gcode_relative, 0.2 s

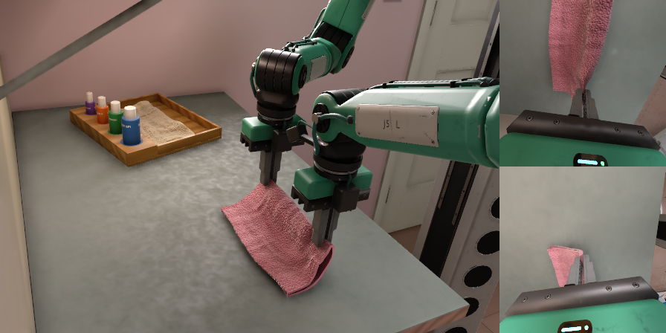R 378 59 74, 1 0 -100, -95 -30 -1, 5. L 322 247 76, 1 0 -100, -95 -31 -1, 4. Base. Camera 545 823 523, -15 -86 -48, -99 13 7

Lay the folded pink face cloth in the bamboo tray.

T1 G91 G1 X16.9 Y-17.1 Z23.7 A-1.1 B0.0 C0.0 S0.0
T2 G91 G1 X17.4 Y-18.6 Z23.9 A-1.5 B-0.3 C0.0 S0.0
